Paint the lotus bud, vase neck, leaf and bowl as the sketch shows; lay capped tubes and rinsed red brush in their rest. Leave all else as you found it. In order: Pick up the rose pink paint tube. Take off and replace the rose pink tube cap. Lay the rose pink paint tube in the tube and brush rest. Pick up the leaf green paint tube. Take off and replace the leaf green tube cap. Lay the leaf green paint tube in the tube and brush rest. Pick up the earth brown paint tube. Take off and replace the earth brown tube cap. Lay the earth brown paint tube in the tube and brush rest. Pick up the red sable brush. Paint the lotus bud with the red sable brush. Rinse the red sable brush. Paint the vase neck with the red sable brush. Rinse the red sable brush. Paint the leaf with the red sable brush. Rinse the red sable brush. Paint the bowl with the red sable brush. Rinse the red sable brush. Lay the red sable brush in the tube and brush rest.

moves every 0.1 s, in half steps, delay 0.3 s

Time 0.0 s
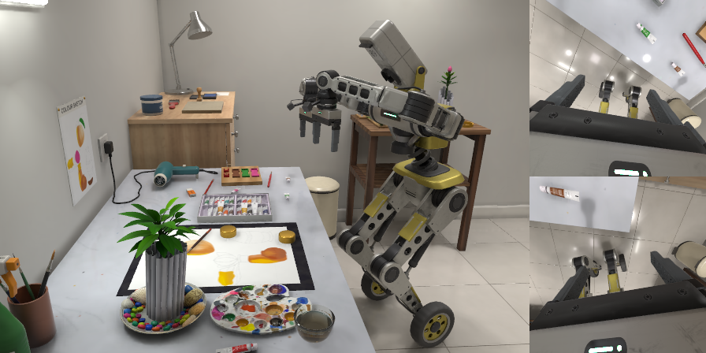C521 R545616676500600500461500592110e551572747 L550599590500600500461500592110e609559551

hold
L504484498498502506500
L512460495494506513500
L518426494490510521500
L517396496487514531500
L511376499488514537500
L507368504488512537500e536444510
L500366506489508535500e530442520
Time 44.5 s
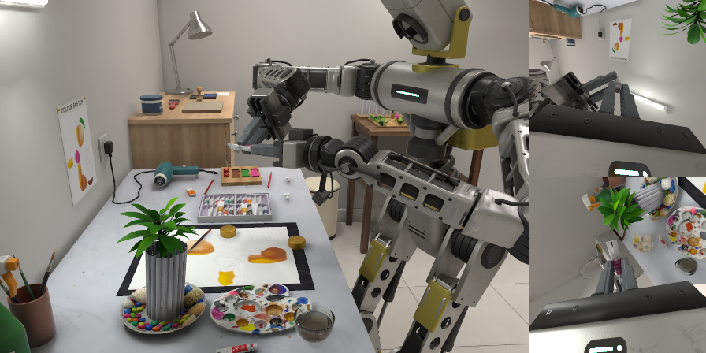C521 R490563458449550430538586534014e502540567 L496562454420510560440483422011e602574387

R504500498511498493500 L499500502432508553500
R504500498512498492500e499474489 L497500500415510564500
R504500498512498489500 L499500502412512564500
R504500498512498489500 L499500502412512564500
R503500500512496492500 L499500502413510566500
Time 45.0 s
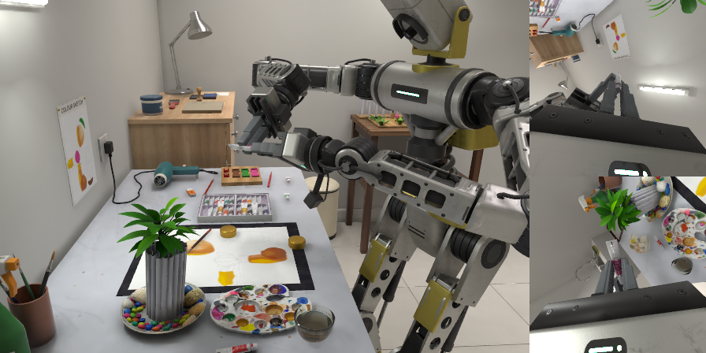C521 R490564458452558434542581540014e501536565 L497562454420509559454427450011e602569385

R501500498512496492500 L499500502413510566500
R501500498512498489500 L500500500413510566500
R503498500512500489500 L498498499413512563500
R503498500511500491500 L499498502413510563500
R503500500511498491500 L499500502413510566500
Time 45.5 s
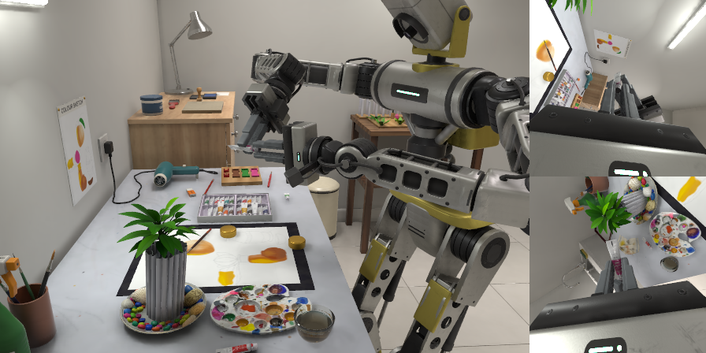C521 R490564458458568440548573550014e501532562 L497562454420509559505402521011e601560382

R501500498512498492500 L500502500415510564500
R501500498512498492500 L498500499413510563500
R501500498511498491500 L499500502413510563500
R500500500511498491500 L499500502415510564500
R502500501512498492500 L500500500415510564500
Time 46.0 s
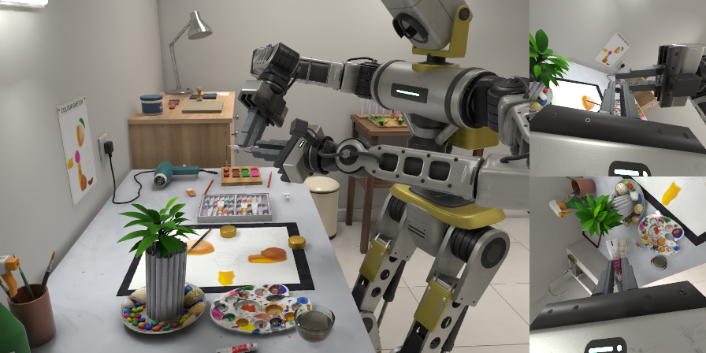C521 R491564458465578448553562558014e501529558 L497562454420509559554468578011e600553381

R502500501512498492500 L498500499413510563500
R500500500512498492500 L498500499413510563500
R499500502513500490500 L497500500415510564500
R502500501513500490500 L498500499415510564500
R500500500511498491500 L498500499413510566500
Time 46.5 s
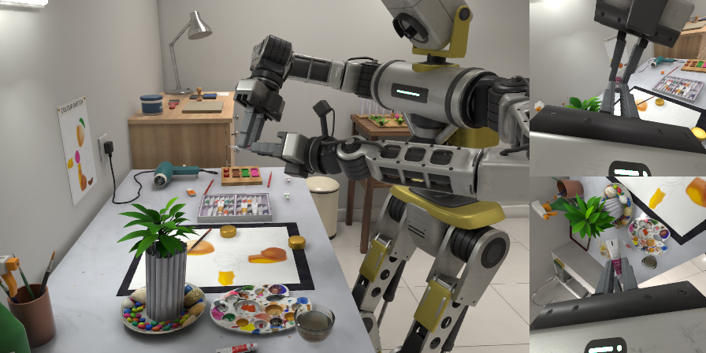C521 R491564458474587458557549566014e501527553 L497562454420510560547572551011e599550380

R500500500511498491500 L500498500413510566500
R500502503512500492500 L500500500415510564500
R500502503512500492500 L500500500415510564500
R499500502512498492500 L498498499415510564500
R497500503512498492500 L498498499415510564500
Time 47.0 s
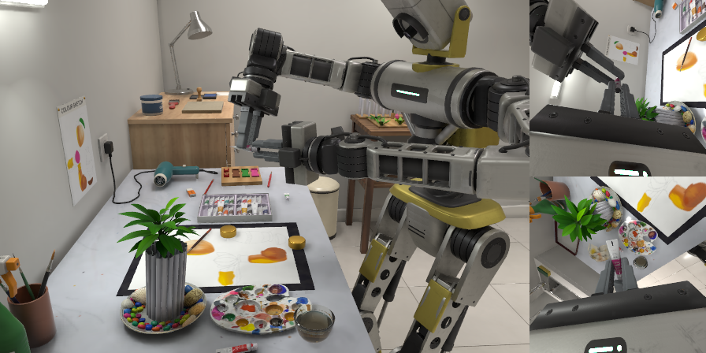C521 R491564458481592467560537571014e502525547 L496562454420510560496598479011e599549380

R497502503513498490500 L501500498415510564500
R497502503513500490500 L501500498415510564500
R497502503512500492500 L501498498415510564500
R496502505512500492500 L501500498413510566500
R495502503512500492500 L501500498413510566500
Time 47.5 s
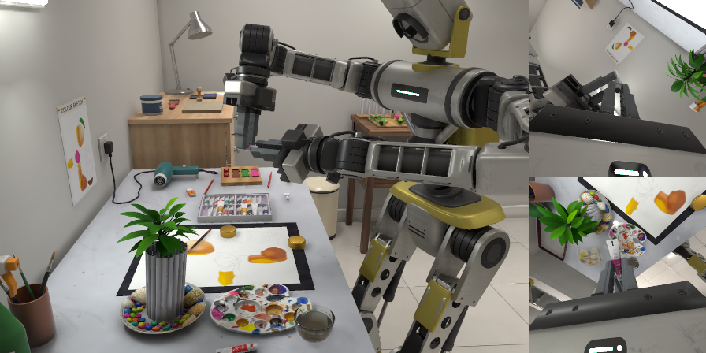C521 R491564458491597478561523575014e503524541 L496562454420510560446534423011e599548380

R495502503512500495500 L501500496421508559500
R496500505508500496500 L503498497452506535500
R496500505 L503498497484502513500
hold
hold
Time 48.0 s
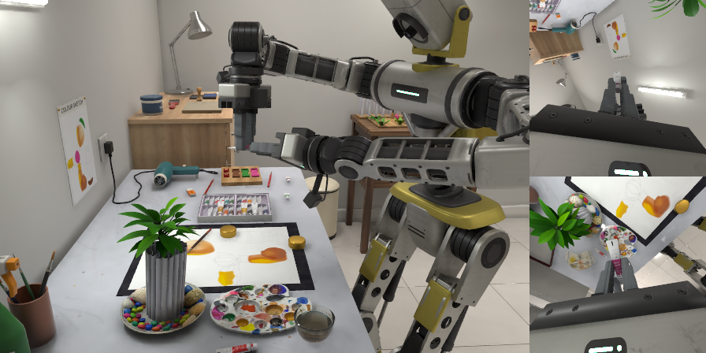C521 R491564459498599487562511578014e504524535 L496562455421510560445448435011e598545380

R496502502503500500504 L503500497465502526500e498472499
R499502502506500500500 L503500497429508553500e494454500
R500502500506500500500 L501500498416510563500
R500500500504500498500 L500500497415510564500
R500500500504500498500 L501500498415510564500
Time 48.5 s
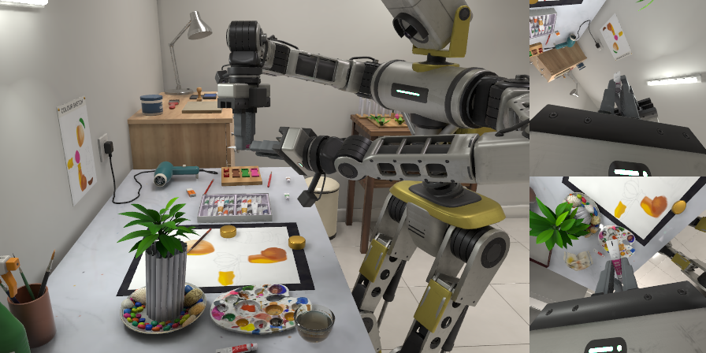C521 R491564459499599489561509578013e504524534 L496562454420510560457421456011e597540380

R503500500504500498500 L501500498415510564500e491460508
R503500500504500495500 L501500498413510566500
R500500500504500495500 L500500500413508566500
R500500500504500498500 L498500499413508566500e489468509
R500502500504500498500 L500500500419510560500
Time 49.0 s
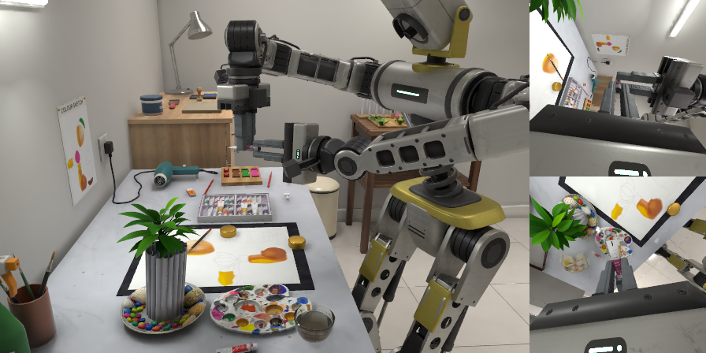C521 R491564458502600493561505579013e505524531 L497562454421509560515408535011e595530382

R500500500 L500500500449506536500
L500502500483502511511
L500500500497500503500
hold
hold
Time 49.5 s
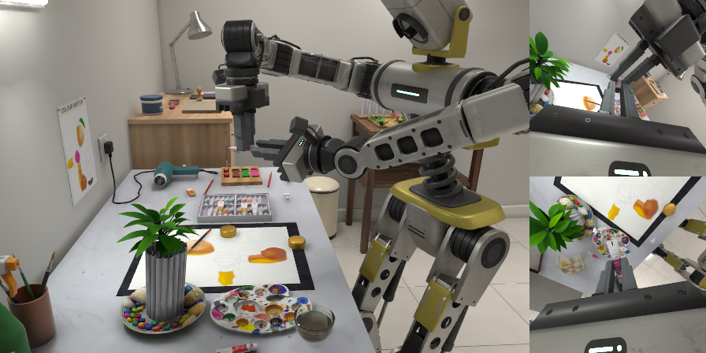C521 R491564458503600495562502579013e506523530 L496562454420510560549453573022e593525384

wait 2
R483502514
R464506530500502500500
R459514549497512497500
R462520567494524495500
R469530589491542489500e482518608
